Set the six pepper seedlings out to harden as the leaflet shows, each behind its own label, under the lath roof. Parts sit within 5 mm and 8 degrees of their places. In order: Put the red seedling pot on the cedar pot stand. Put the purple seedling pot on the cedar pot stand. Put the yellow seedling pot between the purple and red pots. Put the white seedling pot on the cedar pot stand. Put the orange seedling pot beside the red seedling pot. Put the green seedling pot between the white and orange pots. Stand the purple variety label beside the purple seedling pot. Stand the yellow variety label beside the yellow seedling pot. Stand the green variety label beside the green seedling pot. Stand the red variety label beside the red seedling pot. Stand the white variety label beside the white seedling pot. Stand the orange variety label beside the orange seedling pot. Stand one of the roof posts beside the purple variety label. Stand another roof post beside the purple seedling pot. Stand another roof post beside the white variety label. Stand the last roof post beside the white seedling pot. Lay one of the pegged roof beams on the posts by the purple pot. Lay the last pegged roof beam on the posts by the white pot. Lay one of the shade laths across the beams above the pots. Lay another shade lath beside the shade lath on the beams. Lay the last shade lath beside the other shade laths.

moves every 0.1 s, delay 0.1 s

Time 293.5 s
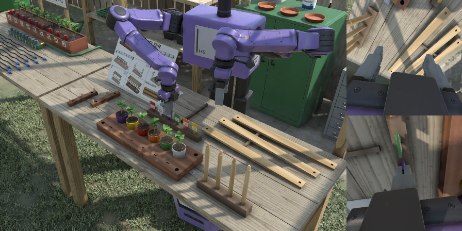C535 R492732585500600500434500425002e435637632 L541671522500600500529500596079e624622536

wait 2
R500491501
R500480500
R497465500e499482515
R493454498e498479521
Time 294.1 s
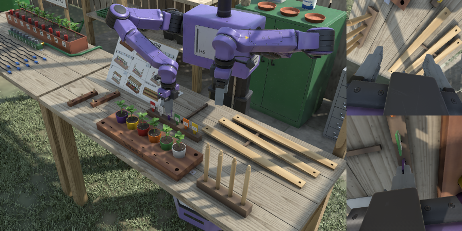C535 R492728585500600500434500425002e435635633 L541671522500600500529500596079e624622536

R481445496e496479530
R469441492e495480536
R454443489e493486540
R445448486e494492536
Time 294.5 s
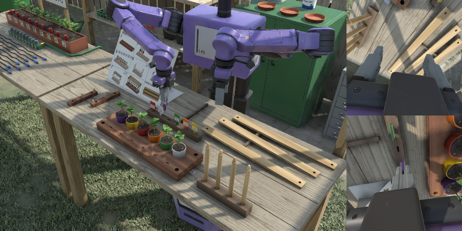C535 R486711583500600500434499425002e434628642 L541671522500600500529500596079e624622536

R437455484e494497531
R432461483e496500524
R429466482e497501517
R427472481e497504510
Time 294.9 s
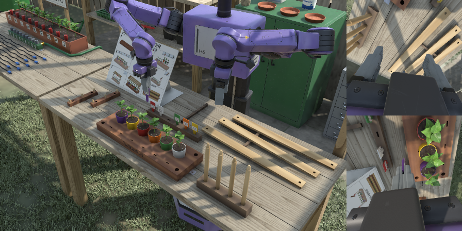C535 R465696578500600500434500425002e432627653 L541671522500600500529500596079e624622536

R426481481
R425495481
R431516483
R440538485
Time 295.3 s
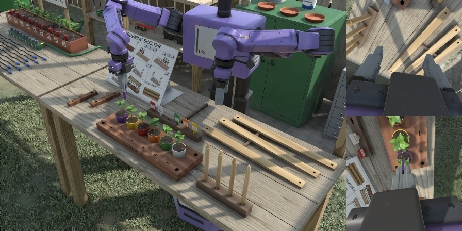C535 R442690571500600500434500425002e431628655 L541671522500600500529500596079e624622536

R456556489e493529489
R471566493e494529488
R485565497e495527491
R494558499e497521492
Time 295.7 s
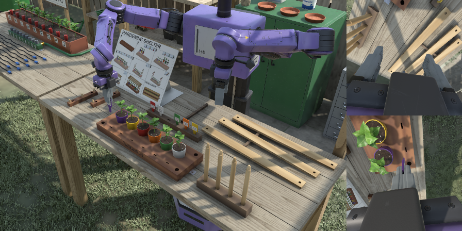C535 R427707568500600501434501425002e429636651 L541671522500600500529500596079e624622536

R499545500e498517493
R501533500e499512496
R501519500e499509498
Re499506500
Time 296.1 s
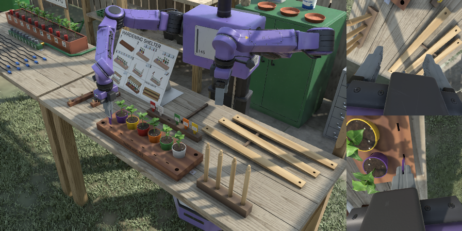C535 R427721567500600500434500425002e429642648 L541671522500600500529500596079e624622536

hold
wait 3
R500500501
R499501501
R499503501
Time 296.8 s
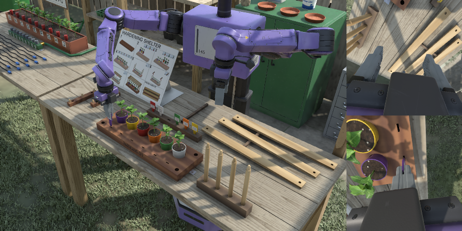C535 R427723567500600500434500425002e428643648 L541671522500600500529500596079e624622536

R499505501
R500507501
R500508500
R500508500
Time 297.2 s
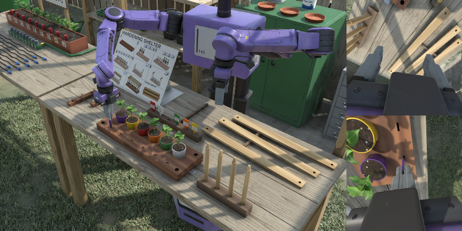C535 R426724568500600500434500425002e428644648 L541671522500600500529500596079e624622536

R500508500
R500507500
R500507500
R500507500
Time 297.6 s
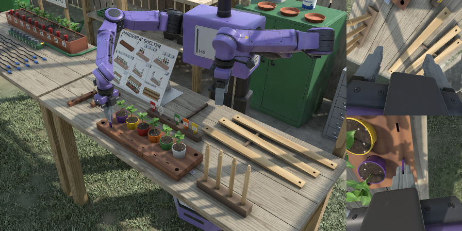C535 R426727568500600500434500425002e428645647 L541671522500600500529500596079e624622536

R500508500
R500508500
R500507500
R500506500
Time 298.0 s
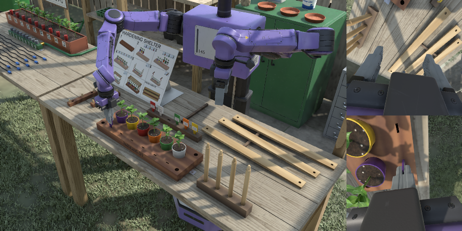C535 R426729568500600500434500425002e428646647 L541671522500600500529500596079e624622536

hold
hold
hold
R501500500500500499520
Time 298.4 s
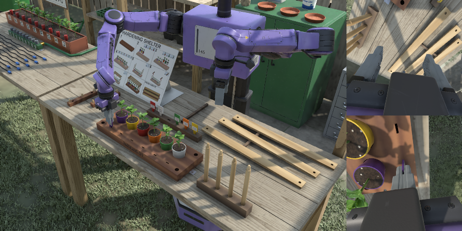C535 R426731568499600500434500425002e428646646 L541671522500600500529500596079e624622536

hold
hold
hold
R500498501
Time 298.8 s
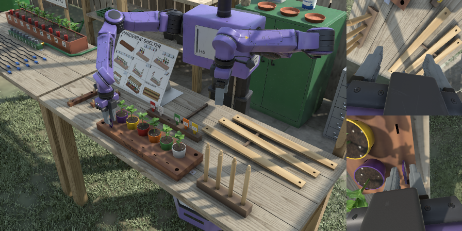C535 R427731568500600500434500425022e428646646 L541671522500600500529500596079e624622536

R500490501
R500479500
R502463499
R505449499
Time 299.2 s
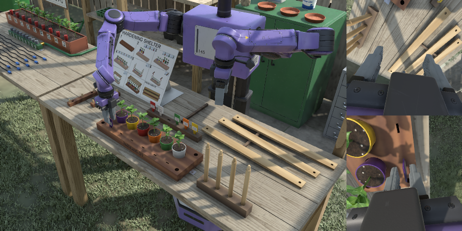C535 R427728568500600500434500425022e428645647 L541671522500600500529500596079e624622536

R515438498e503476509
R528435497e505473505
R546444495e507473500
R562459494e509474492
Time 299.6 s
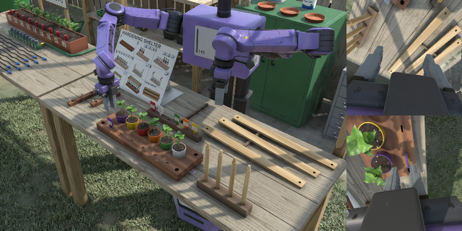C535 R430710567500600500434500425022e429638650 L541671522500600500529500596079e624622536

R573481493e510481483
R578498492e511486476
R579512492e513490469
R579519492e515493463
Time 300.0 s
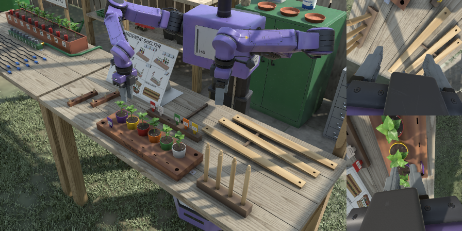C535 R452701565500600500434500425022e432630646 L541671522500600500529500596079e624622536

R579523492e518495459
R579524492e522497455
R578524492e527499452
R578524492e531501451
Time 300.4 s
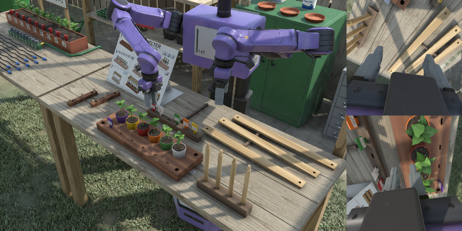C535 R477707563500600500434500425022e438628633 L541671522500600500529500596079e624622536

R577524492e535502452
R574523493e538506453
R566521493e537506459
R557517494e534507466
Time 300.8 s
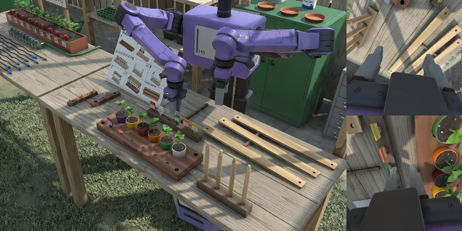C535 R502715561500600500434500425022e449628617 L541671522500600500529500596079e624622536

R544513495e528505475
R532509497e521505482
R518505498e512504490
hold
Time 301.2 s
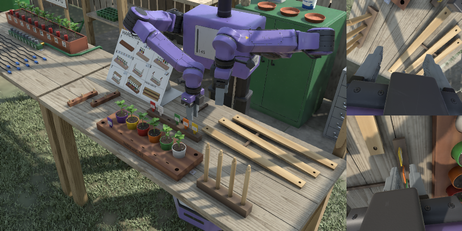C535 R519720559500600500434500425022e459630607 L541671522500600500529500596079e624622536

R502501500
hold
hold
R500508500
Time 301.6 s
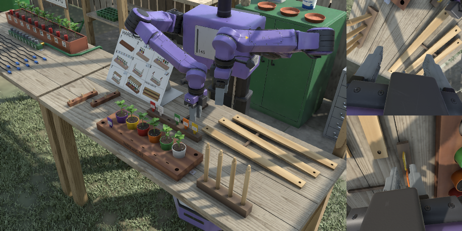C535 R521721559500600500434500425022e461630606 L541671522500600500529500596079e624622536

R500516500
R500524500500500501500
R500525499
R500523500e502514494
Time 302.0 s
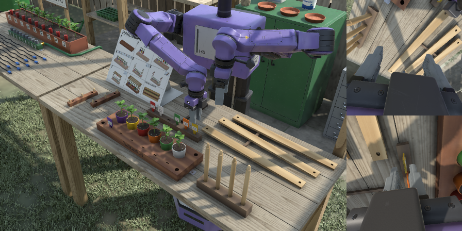C535 R521725559500600500434500425022e461632605 L541671522500600500529500596079e624622536

R500518500
R500512501
hold
R500503500
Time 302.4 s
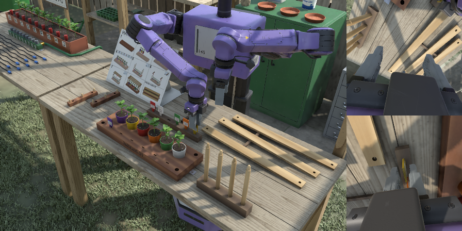C535 R521731559500600500434500425022e462636603 L541671522500600500529500596079e624622536

R500501500
R500501500500500500478
R500500500
hold
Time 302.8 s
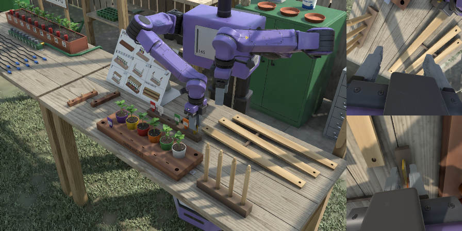C535 R521732559500600500434500425020e462637603 L541671522500600500529500596079e624622536

hold
hold
hold
R500490500
R499479500
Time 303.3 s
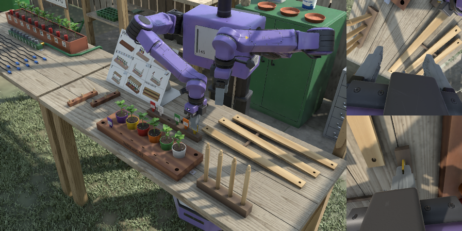C535 R521732559500600500434500425002e462637603 L541671522500600500529500596079e624622536

R497464500
R492453500e490476516
R479445500e482474524
R464442500e474476531
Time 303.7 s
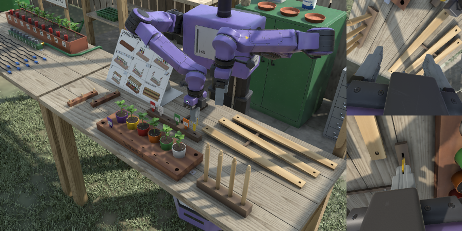C535 R520720559500600500434499425002e461631606 L541671522500600500529500596079e624622536

R449445499e469479537
R439451499e468485540 L498501502500500500460
R432460499e468491541 L494507508500501500460
R428466499e470496540 L488515517500503500460
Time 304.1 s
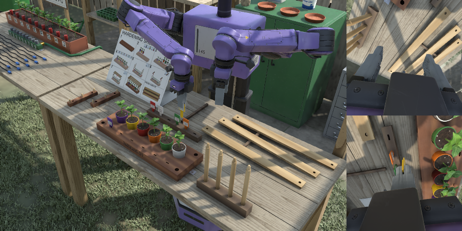C535 R504703558500600499434500425002e452624617 L541671522500600500529500596064e624622536

R426471498e473500537 L479527530500506500473
R424474498e476503535 L471537541500508500500
R422476498e480504532 L465545549501511500500
R421480499500501500500e483506528 L462548552501512500500
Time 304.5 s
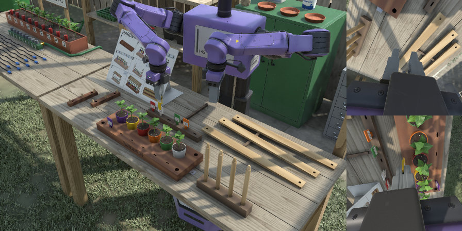C535 R480693557500600500434500425002e442623630 L534680532500600500535500594022e619623535

R421489499e484511523 L461549554500513500500
R423502498 L461549554500514500500
R431522498 L461549554500514501500e443515495
R441541499 L461549554501514501500e441520498
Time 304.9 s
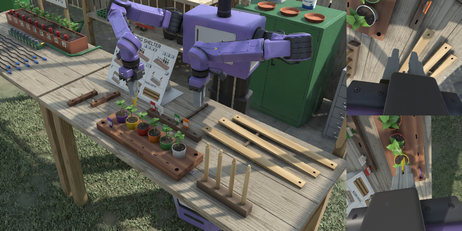C535 R454689556501600500433500426002e436626638 L521696549501600500549500587022e604625532

R458559500 L462548553501513501500e441522502
R473567500 L464545550500512501500e441522507
R487565500 L468540545500510501500e447521510
R495556500 L473534538500508501500e455520511
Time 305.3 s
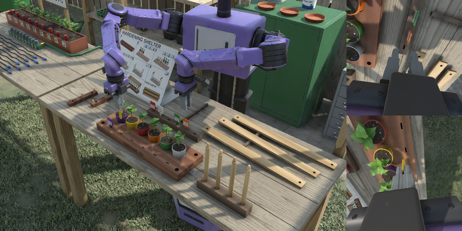C535 R440707556501600500433501426002e433635639 L509711566501600500561499579022e584632532

R499544500 L480526529500506501500
R501532500 L486519520
R501519500 L492511511500502501500
hold
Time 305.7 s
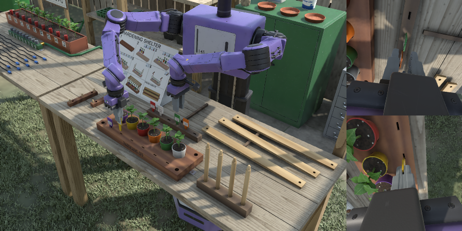C535 R439722556500600500433500426002e432642637 L502720575500600500566500575022e571637535

hold
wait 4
R500501500
R500503500
R500505500
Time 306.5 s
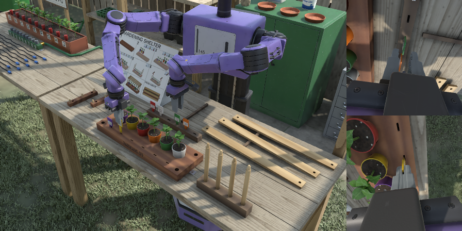C535 R440723556500600500433500426002e432643636 L502721576500600500567500575022e570638536

R500507500
R500507500
R500508500
R500508500
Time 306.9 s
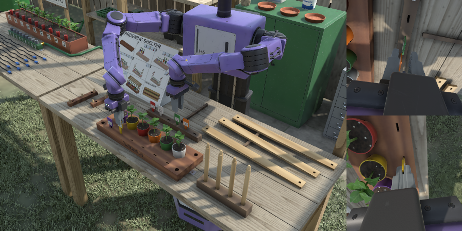C535 R439725556500600500433500426002e432644636 L502721576500600500567500575022e570638536

R500508500
R500507500
R500507500
R500507500
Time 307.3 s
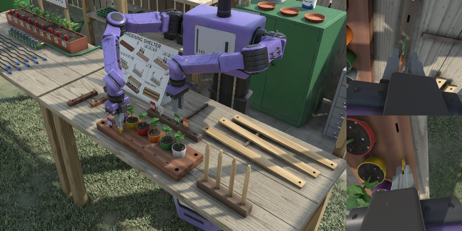C535 R439728556500600500433500426002e432645635 L502721576500600500567500575022e570638536

R500507500
R500507500
R501506500
hold
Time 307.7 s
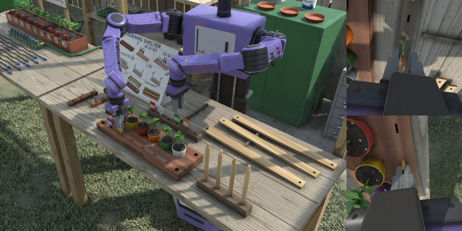C535 R439730556500600500433500426002e432646635 L502721576500600500567500575022e570638536

hold
hold
R500500501500500500520 L499507501
Re499504501 L499515501
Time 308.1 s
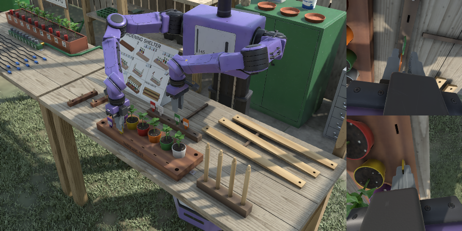C535 R440731556500600500433500426002e432646635 L502721576500600500567500575022e570638536

L499523501
R500499500 L500526500
R500491499 L500523500
R500484499 L501518500e497514499
